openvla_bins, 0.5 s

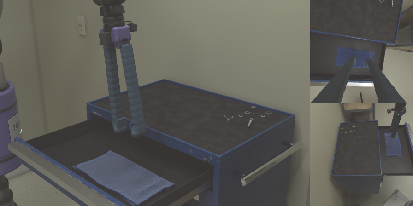R -81 74 1241, 12 96 24, 69 9 -71, 58. Camera 1530, -2 -94 -35

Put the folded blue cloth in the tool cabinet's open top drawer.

115 87 141 145 122 143 78
